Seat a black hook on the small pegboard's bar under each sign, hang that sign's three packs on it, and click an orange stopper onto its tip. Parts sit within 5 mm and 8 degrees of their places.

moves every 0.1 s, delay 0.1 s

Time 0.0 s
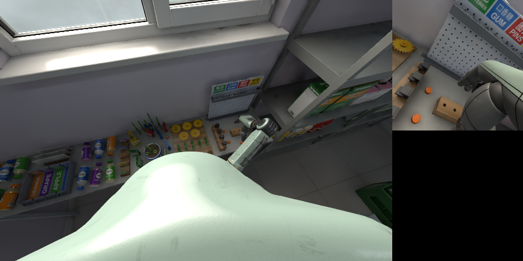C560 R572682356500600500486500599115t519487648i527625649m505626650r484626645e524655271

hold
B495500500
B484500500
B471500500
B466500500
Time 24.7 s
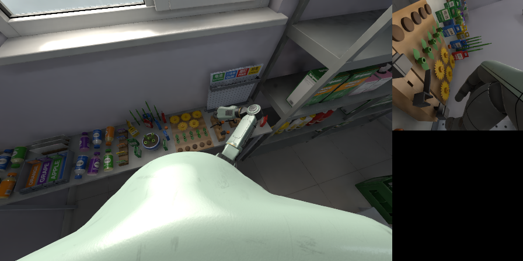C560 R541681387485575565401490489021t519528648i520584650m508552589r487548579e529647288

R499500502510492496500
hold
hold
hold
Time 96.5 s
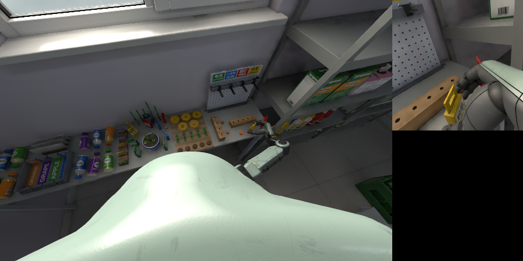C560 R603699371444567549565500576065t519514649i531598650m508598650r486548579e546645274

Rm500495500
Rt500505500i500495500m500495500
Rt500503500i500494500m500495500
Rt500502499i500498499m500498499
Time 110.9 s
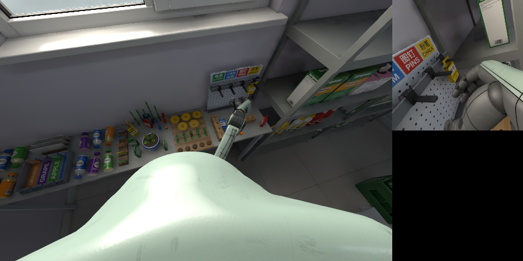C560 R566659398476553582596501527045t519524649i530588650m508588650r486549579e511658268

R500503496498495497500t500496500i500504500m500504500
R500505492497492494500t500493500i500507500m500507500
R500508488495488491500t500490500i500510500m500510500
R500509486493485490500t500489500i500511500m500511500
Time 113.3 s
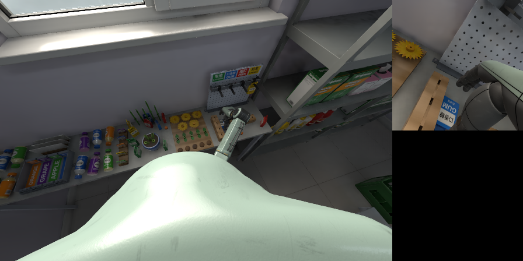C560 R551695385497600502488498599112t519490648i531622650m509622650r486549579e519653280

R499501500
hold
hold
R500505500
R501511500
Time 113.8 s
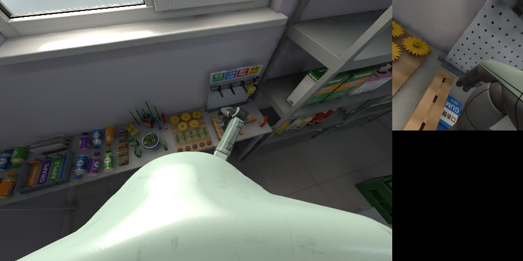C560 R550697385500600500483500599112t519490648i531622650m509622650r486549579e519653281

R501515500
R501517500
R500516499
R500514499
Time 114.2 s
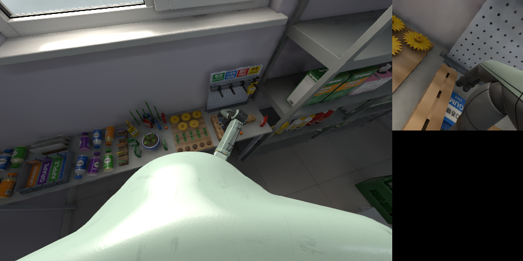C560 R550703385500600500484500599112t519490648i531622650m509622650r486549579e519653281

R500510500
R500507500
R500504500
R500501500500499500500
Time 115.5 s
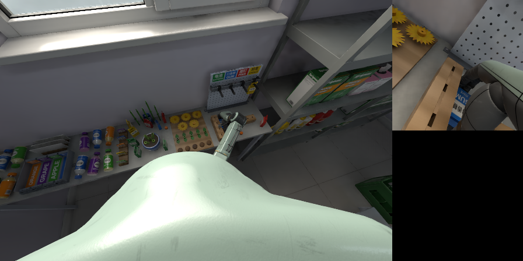C560 R551708385500600500483500599101t519497649i530616650m508617650r486549579e519653281

Rt500501500i500502500m500499500
Rt500505501i500499500m500497500r500500499
Rt500510501i500497500m500495500r500500496
Rt500513501i500494501m500493500
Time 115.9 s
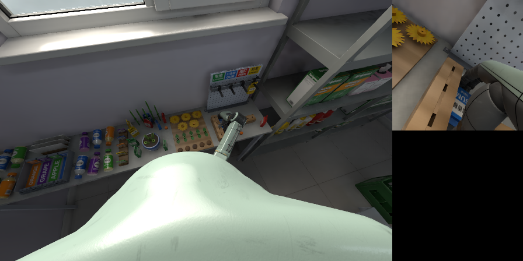C560 R551708385500600500483500599094t520500649i530614650m508614650r486549579e519653281

R500497500r500500496
R500492500500501500500t500512501i500494501m500492500r500500497
R502484505500504500500r500500497
R504478510500508500500r500501497
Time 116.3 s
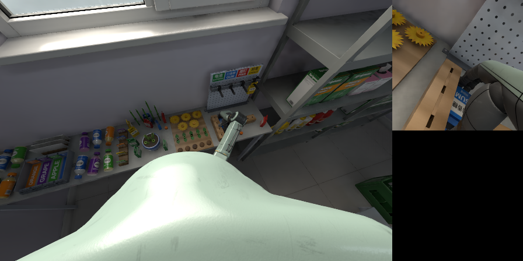C560 R551705385500600500484500599092t519502649i531613651m508612650r486549574e519653281

R508475520500515500500r500501497
R511476528500522500500
R512481532500526500500r500501497
R513489532500528499500
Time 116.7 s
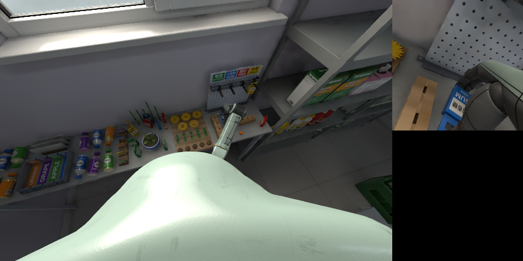C560 R555695394499600500511500599092t519502649i531612651m509612650r486550570e519651286

R512503529500528499500
R510514525501527499500r500501498
R507519518501521499500
R504517511501514499500
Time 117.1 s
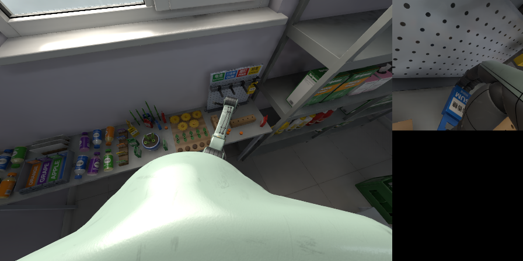C560 R559697405499600500546501589092t519502649i531612651m509612650r486551568e519646296

R502511505500508499500
hold
hold
hold
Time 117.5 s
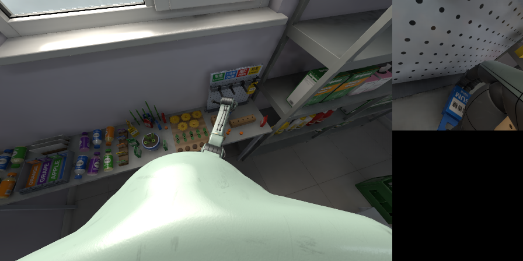C560 R561701408500600500558500581092t519502649i531612651m509612650r486551567e518643300

R499504499502500499500
R498509498504500499500
R498512497503500499500
R500512498502500499500
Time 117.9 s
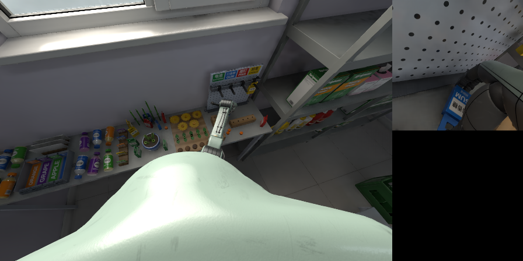C560 R560704408501600503558497581092t519502649i531612651m509612650r486551567e517645298

R500510499
R500507500
hold
Rt502512500
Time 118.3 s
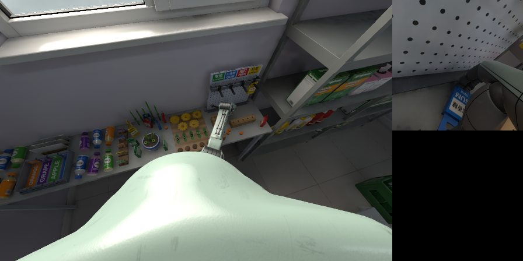C560 R560707408502600504558496581092t519501649i531612651m509612650r486551567e517646297

hold
hold
Rt501509501i499497500m500495500
Rt500503501i500499500m500498500
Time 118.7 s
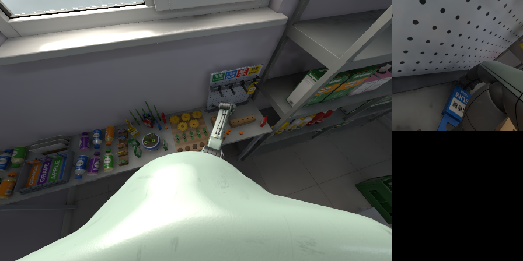C560 R560707408501600504558496581092t519501649i531612651m509612650r486551567e517646297

Rt500500501i500501500m500501500
Rt500499500
Ri500501500m500501500
Rt500499500i500501500m500501500
Rt500497500i500503500m500503500
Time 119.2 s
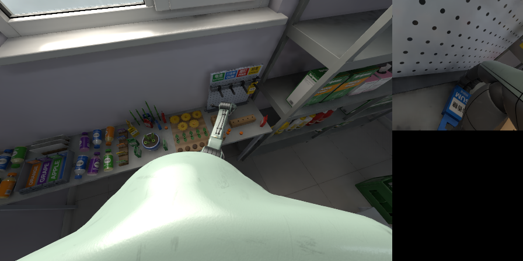C560 R560707408501600504558496581095t519500649i531614650m509614650r486551567e517645297

Rt500492500i500507500m500508500r500499504
Rt500489499i500507500r500499506
Rt501491498r500499506
Rt501494498r500499507
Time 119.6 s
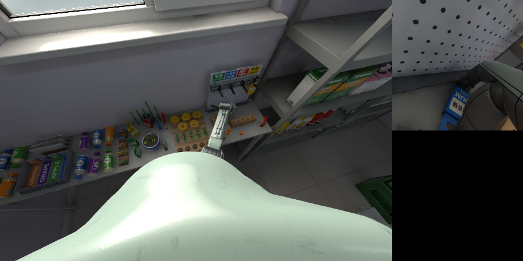C560 R560708408501600504558496581110t519492649i531622650m509621650r486550570e517646297

R500497500i500499500r500499506
R500493500r500499505
R500487500t500502501i500502499
R500483500t499504501
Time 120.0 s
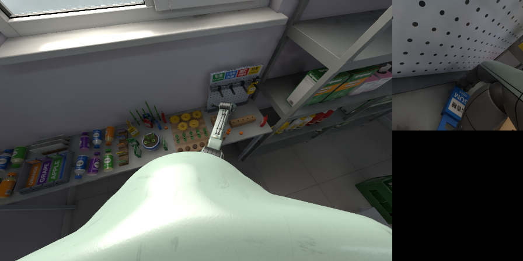C560 R560706408502600505558495581114t520487647i530618651m509622650r486549578e517646297

R500482500
R500486500t500502501
R500493500r500500501
hold
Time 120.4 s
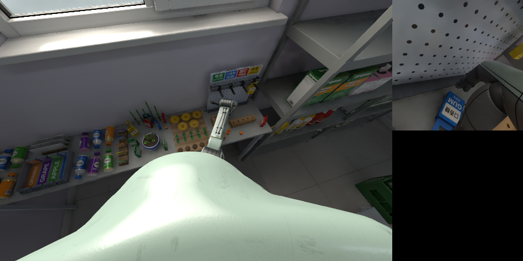C560 R560699408502600505558495581110t519490648i530617652m509622650r486549579e517646297

hold
R500499500500497499500t500503500m500498500
R499498499500493498500t500506500i500502498m500495500
R499497499500488497500t500509500i500498498m500491500
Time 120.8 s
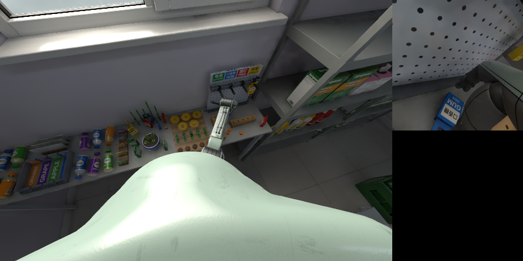C560 R560699408502600505557495582109t520491649i530617652m509622650r486549580e517646297

R499495499501482495500t500510500i501495498m500490500
R500493499501477494500t500510500m500489500
R499493498500475494500t500511500i500495499m500489500
R499492498500474494500t500511500i500493500m500489500
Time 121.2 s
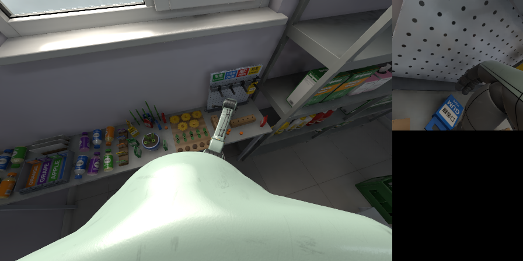C560 R560697407508599506533491594089t520503649i531611650m509610650r486549580e518647294

R499494498500473493500t500504500i500491500m500495500
R499495498500473493500t500503500i500495500m500496500
R499496497500474494500t500502500i500495500
R499497497500474494500t500502500i500499500
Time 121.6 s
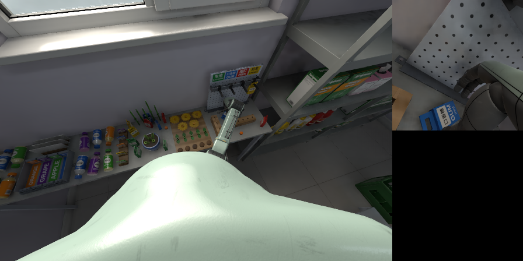C560 R560694407515598511492490599071t520512649i531603650m509600650r486549580e521647293

R499499496500474493500t500512499i500493500m499493499r500500497
R498502495500474493500t500501500i500498500m500499500r500499500
R498504495500473493500t500506500i500496500m500497500r500500499
R498504495500473494500t500495500i500501500m500503500r500500501
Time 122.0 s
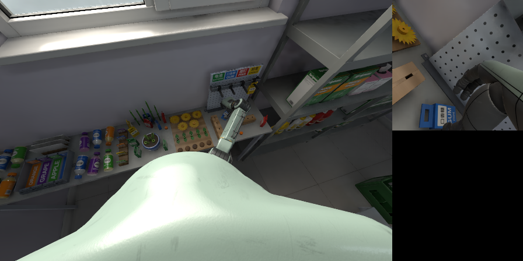C560 R559693405520596519453493588058t520519648i531598650m508595649r486549578e526645295

R499505494500475494500m500502500
R499504495500480495500i500501500
R499503497500486497500
R500501499500493498500
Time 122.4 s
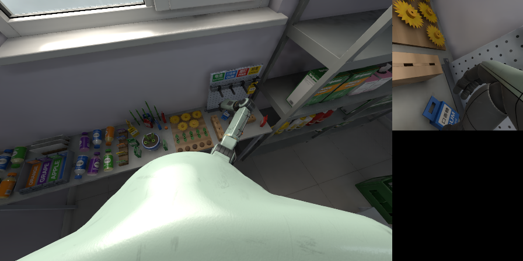C560 R558695403521594527424498565064t520515648i531598650m508598650r486549579e529641298

hold
hold
R500504501
R502509503499500500500
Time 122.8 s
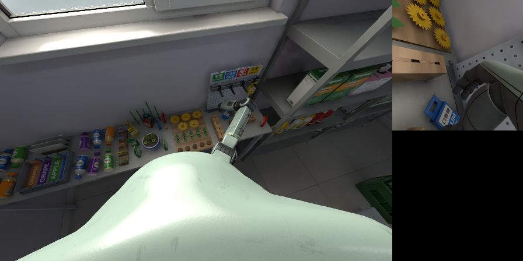C560 R558695403521594528420500560065t520514648i531598650m508598650r486549579e530640299

R503515505
R504518506
R504518506500499500500
R504516505
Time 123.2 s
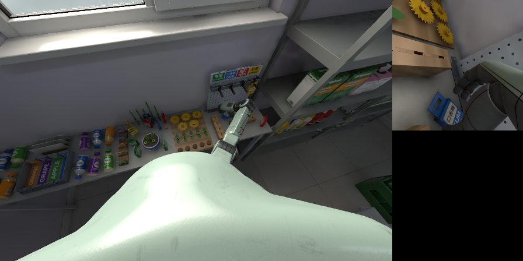C560 R560701405520594527420500560065t520514648i531598650m508598650r486549579e532638302

R503512503
R502508501
R501503501
hold
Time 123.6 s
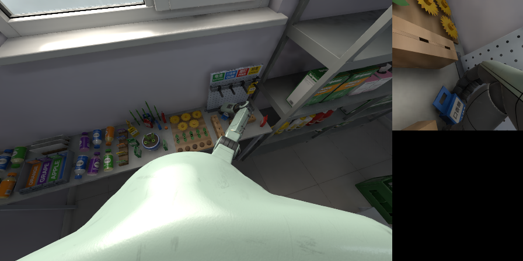C560 R561707407520594527419500559065t520514648i531598650m508598650r486549579e534635305

hold
Rt500504500i500497500m500497500
Rt500506500i500495500m500495500
hold
Rt500504500i500495500m500495500
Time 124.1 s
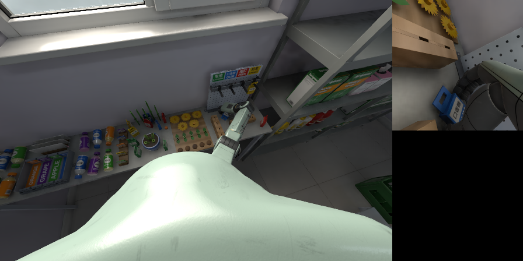C560 R561707407520594528419499559060t520517648i531597650m508595650r486549579e534635305

Rt500503500i500495500m500495500
Rt500503500i500495500
Rt500503500i500495500
Ri500495500
